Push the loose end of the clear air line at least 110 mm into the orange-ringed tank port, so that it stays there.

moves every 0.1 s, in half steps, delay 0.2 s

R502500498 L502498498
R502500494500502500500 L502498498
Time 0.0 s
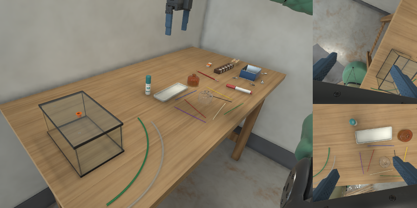C532 R523539453500600500558500581110e638504399 L375530350500600500558500581110e397495226

R501504488498504498493
R501512474496508496500
R500520458494512492492
R497528442489518491500
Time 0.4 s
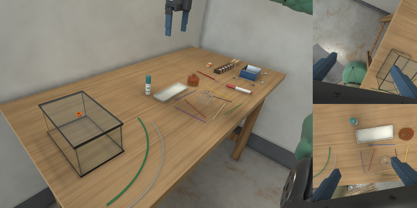C532 R523541451502600498561500579103e637504398 L374530350500600500558500581110e397495226

R494538428485524487492
R491542418483526485500
R491542414483526485491
R491546410483528487500
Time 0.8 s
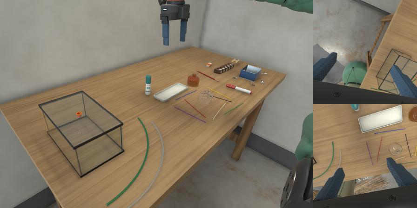C532 R521549436510599488573501569087e636501398 L374530350500600500558500581110e397495226

R493546410481528487491
R493546410479528489500
R491546412479530489492
R491548412479530489500
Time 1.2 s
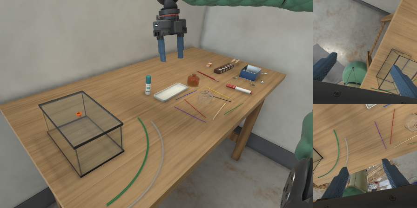C532 R518558417516595473585501552069e633498397 L374530350500600500558500581110e397495226

R491546412477530491491
R491546412478530493500
R491544414478528495491
R491546414476528495500
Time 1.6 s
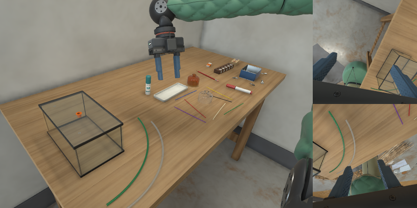C532 R515569399515589456595500532052e632498398 L374530350500600500558500581110e397495226

R491546414476528497493
R491548414476530497500
R491548416478530499495e498564536
R491552418476530499500e507586544
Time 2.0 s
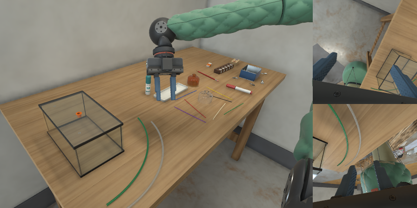C532 R513579380507579440599500512036e633503400 L374530350500600500558500581110e397495226

R491558420476530501497e511608545
R492560424476530503500e510596535
R494560428476530505500e509578524
R496562428476530505500e509566518
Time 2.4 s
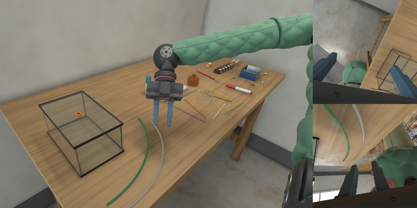C532 R510591363493568427600500491028e638524408 L374530350500600500558500581110e397495226

R496560432478528505496e505564516
R499554440482524505500e507572516
R501544452486520505500e511582511
R504530468488514505500
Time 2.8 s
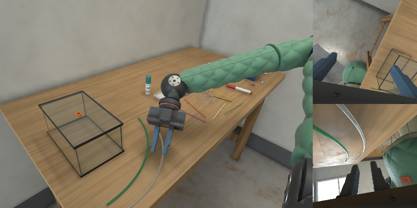C532 R508604348476556420596500471024e643541410 L374529350500600500558500581110e397495226

R507520480492510502500
R508508492
R508502498
R508498500500500502500
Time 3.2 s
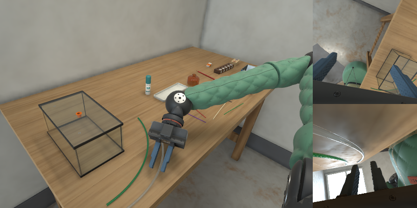C532 R508609343469550419593499464024e646551410 L375529350500600500558500581110e397495226

hold
hold
hold
hold
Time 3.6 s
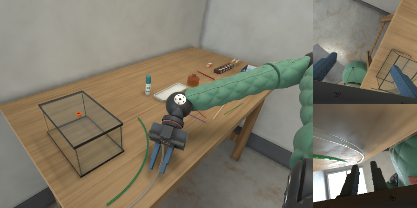C532 R508609342469550419593500464024e646552410 L374530350500600500558500581110e397495226

R512498503
hold
hold
R512498501
hold
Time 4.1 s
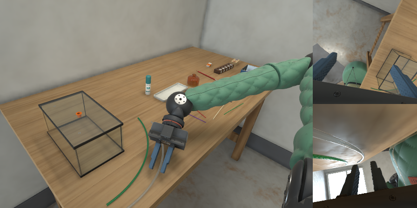C532 R508609343469550419593500464024e647552410 L374530350500600500558500581110e397495226

hold
R510500501504502498500
R510504501506504498500
R508506502510504497500
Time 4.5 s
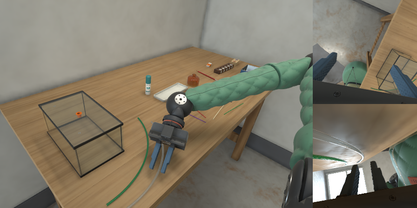C532 R508609343469551420593500464024e647551410 L374530350500600500558500581110e397495226

R508510502512506495500
R508510502510506495500
R508510502508504498500
R508510502
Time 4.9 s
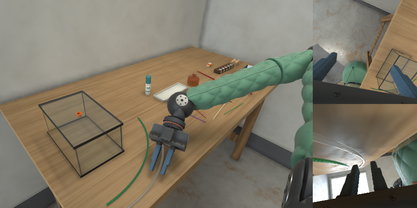C532 R508612343468557425592500460024e645544409 L374530350500600500558500581110e397495226

R506510502
R506510502
R508508502
R508508502
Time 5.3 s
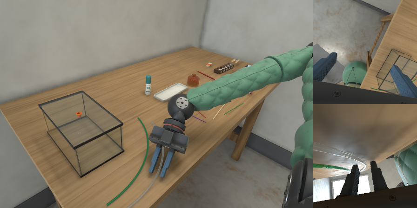C532 R508614343467559426592500460024e644543410 L374530350500600500558500581110e397495226

R506498502e480486507
hold
hold
hold
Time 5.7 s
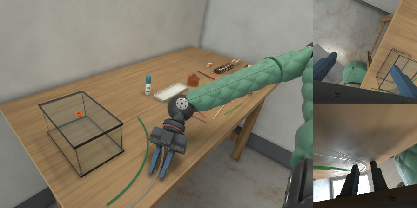C532 R508614343467559426592500460024e644542410 L374530350500600500558500581110e397495226

hold
hold
R508498502500500500476
hold
hold
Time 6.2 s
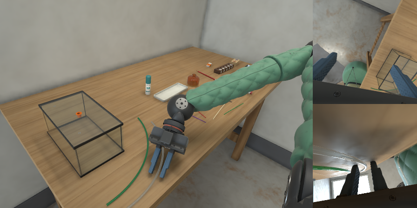C532 R508614343468559426592500460024e644541410 L374530350500600500558500581110e397495226

hold
hold
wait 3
R506494502
R506488502502500500500
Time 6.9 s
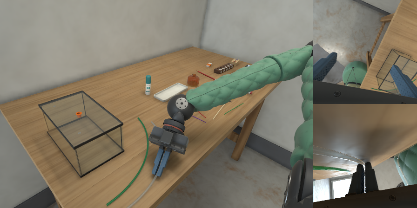C532 R508614343468559426592500460005e644541410 L374530350500600500558500581110e397495226

R504478502
R502468502504500500500
R500460504506500498500
R498448506508500496500
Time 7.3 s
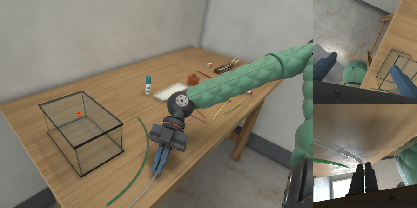C532 R507610343468560427592500460005e644539409 L374530350500600500558500581110e397495226

R494438508510500495500
R490432509512500495500e474452497
R485420511516500495500e470450498
R483412515518500493500e461422490
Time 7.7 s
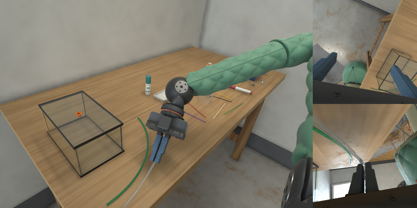C532 R505598344470567432592500460005e642528407 L374530350500600500558500581110e397495226

R479404517520498491500
R477402517522498491500
R471406520524500491500
R465410524526500491500e432396470
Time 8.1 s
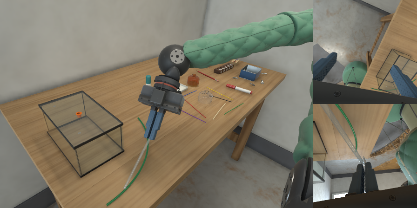C532 R500578348475578443592500461005e637509402 L374530350500600500558500581110e397495226

R458418530527498488500e423414480
R452428539527498488500
R446438541527500488500e404406467
R440444543527500490500e399434488
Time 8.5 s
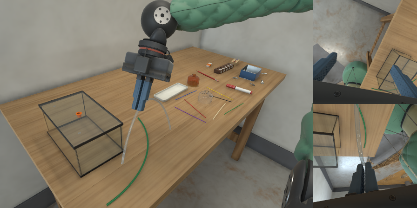C532 R491561354483590459592500461005e625489394 L374530350500600500558500581110e397496226

R437456546527498490500e395468512
R431464552527498490500e385480519
R427474554527500490500e381494525
R429482554527500490500e383500523
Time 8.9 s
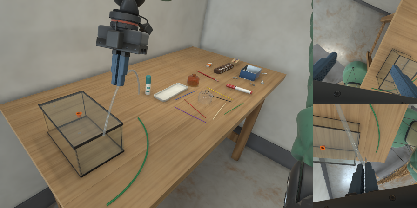C532 R476551364491597478593500462005e607480393 L374530350500600500558500581110e397495226

R435488550524500491500e391504520
R440490543522500493500e399500512
R450492537518498495500e410504511
R458494532516498495500e421512515
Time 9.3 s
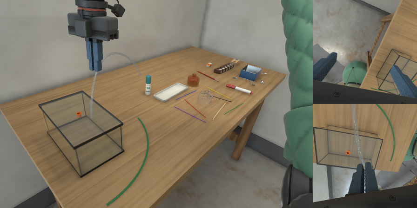C532 R461548375498600495593500462005e589480397 L374530350500600500558500581110e397495226

R468496528512500497500e431522520
R475498521510500497500e441526521
R485498515508500498500e451518513
R492498508
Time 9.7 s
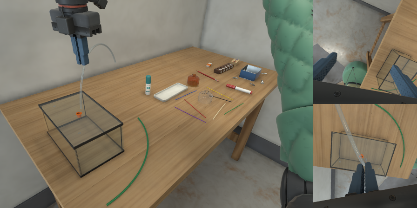C532 R453547381502600505593500463005e578483400 L374530350500600500558500581110e397495226

R498496504
hold
hold
hold
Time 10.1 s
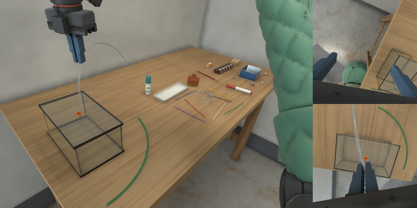C532 R451547382502600506593500463005e576483400 L374529350500600500558500581110e397495226

hold
hold
hold
hold
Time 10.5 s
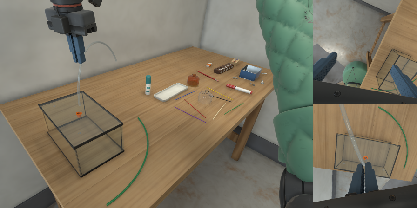C532 R451547382502600506593500463005e576483400 L374530350500600500558500581110e397495226

L504498500
hold
hold
hold
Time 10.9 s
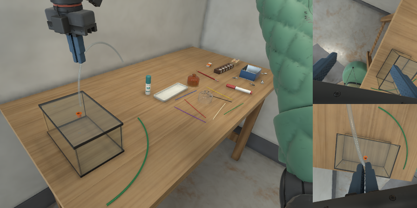C532 R451547382502600506593500463005e576483400 L374530350500600500558500581110e397495226

hold
hold
hold
hold
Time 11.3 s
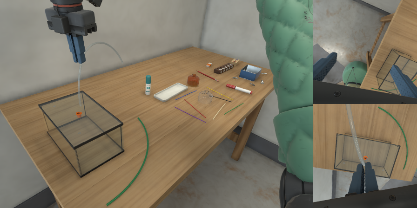C532 R451547382502600506593500463005e577483400 L374530350500600500558500581110e397495226

hold
hold
hold
hold
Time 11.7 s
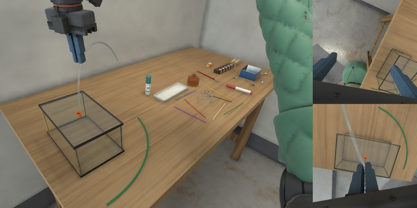C532 R451547382502600506593500463005e577483400 L374530350500600500558500581110e397495226

hold
hold
hold
hold
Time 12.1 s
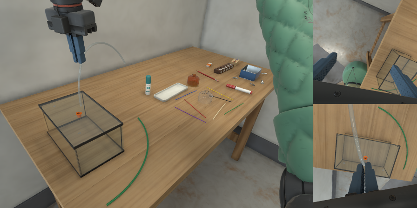C532 R451547382502600506593500463005e577483400 L374530350500600500558500581110e397495226

hold
hold
hold
hold
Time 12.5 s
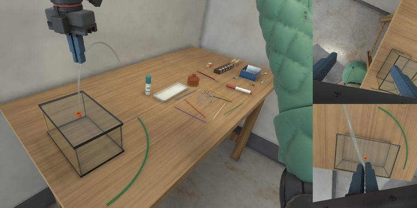C532 R451547382502600506593500463005e577483400 L374530350500600500558500581110e397495226

hold
hold
hold
hold
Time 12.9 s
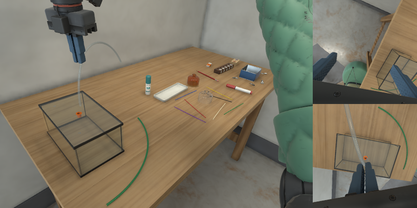C532 R451547382502600506593500463005e577483400 L374530350500600500558500581110e397495226

hold
R502502500
R498506500
R496510498
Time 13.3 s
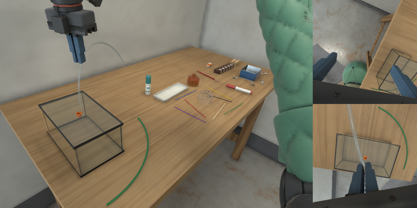C532 R451547382502600506593500463005e576483400 L374530350500600500558500581110e397495226

R494514498
R494516498
R496516498
R498514500
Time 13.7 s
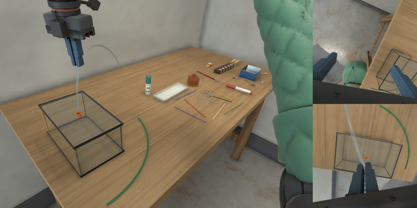C532 R449550382503600506593500463005e574483400 L374530350500600500558500581110e397495226

R500514500
R502516500502500500500
R502522498e468514508
R500532492506500498500e457524514
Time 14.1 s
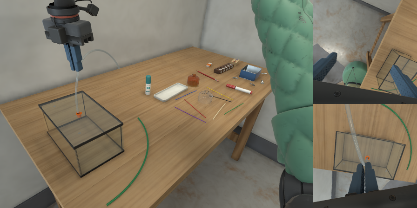C532 R449554381503600507593500463005e573484401 L374530350500600500558500581110e397495226

R497542488512500495500e447530517
R495548484516500493500e438518508
R497550482518500493500e434520506
R497550482518500493500e432526510
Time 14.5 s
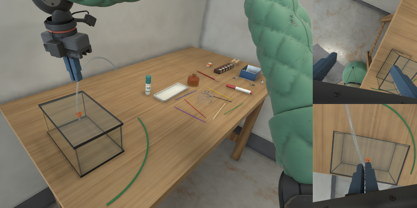C532 R448562379506599514593500463005e567487403 L374530350500600500558500581110e397495226

R497554484518500495500e430520504
R497552488518500495500e432510494
R499552488518500493500e430520498
R500546492516500493500e436536510
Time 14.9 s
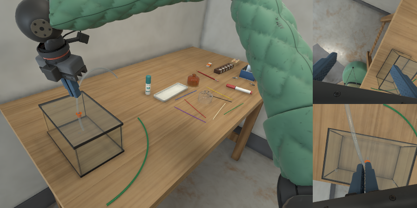C532 R446574376511596527593500463005e557489403 L374530350500600500558500581110e397495226

R500540494514500495500e440530507
R502530498510500497500e452518499
R504516498506500498500e464510496
R504506498
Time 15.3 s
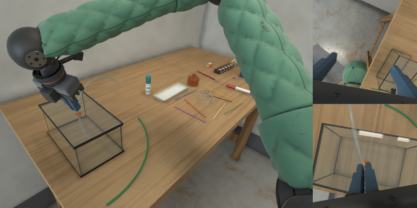C532 R446583375514592537593500463005e549493404 L374530350500600500558500581110e397495226

hold
hold
hold
hold
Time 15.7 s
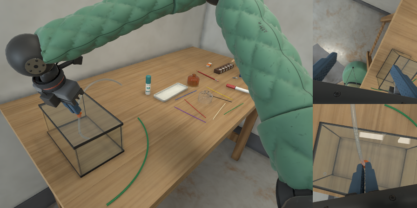C532 R446584374515591538593500463005e548493403 L374530350500600500558500581110e398495226

R502498500500500500510
R502498500500500500506
hold
hold
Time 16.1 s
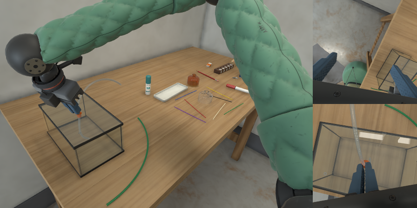C532 R446584374515591538593500463015e548493403 L374530350500600500558500581110e397495226

hold
hold
hold
hold
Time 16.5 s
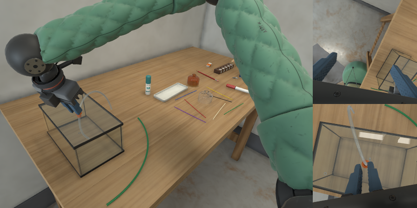C532 R446584374515591538593500463011e548493403 L374530350500600500558500581110e398495226

R504498500500500500510
hold
hold
R502498500
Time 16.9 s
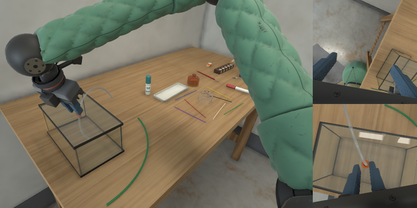C532 R446584374515591538593500463021e548493403 L374530350500600500558500581110e398495226

R502496500500500502515
R502488496
R500476492500500500519
R495454482
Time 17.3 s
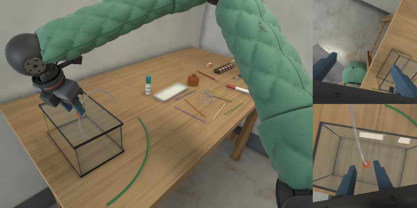C532 R446583374515591538593500463036e549492403 L374530350500600500558500581110e398495226

R493434474500500500518e477492487
R492418470e478502495
R490412469500500500508e474512501
R493426474e470516502
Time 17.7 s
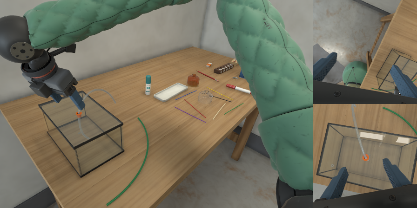C532 R444570369515591538593500463072e548489401 L374530349500600500558500581110e397495226

R497450482e470518504
R500474492e474514503
hold
hold
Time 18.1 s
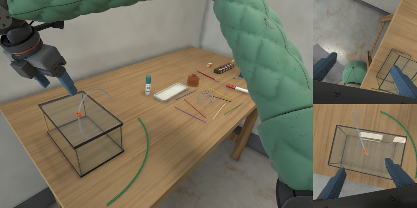C532 R442558365515591538593500463080e547490401 L374530350500600500558500581110e398495226

hold
hold
hold
hold
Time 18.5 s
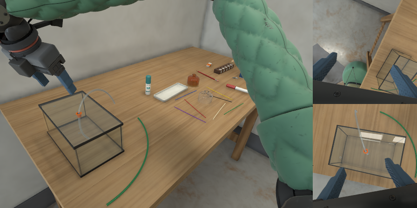C532 R442558365515591538593500463080e547490401 L374530350500600500558500581110e397495226

hold
hold
hold
hold
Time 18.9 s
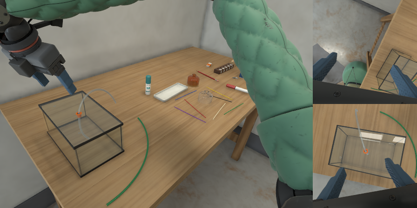C532 R442558365515591538593500463080e547490401 L374530350500600500558500581110e397495226

hold
hold
hold
hold
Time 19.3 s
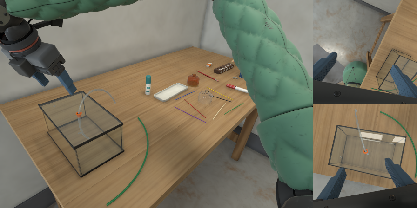C532 R442558365515591538593500463080e547490401 L374530350500600500558500581110e397495226

hold
hold
hold
hold
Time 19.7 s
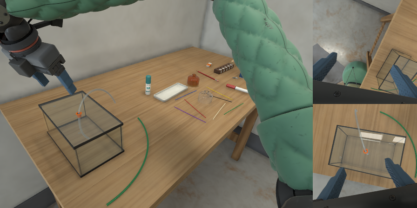C532 R442558365515591538593500463080e547490401 L374530350500600500558500581110e397495226

done
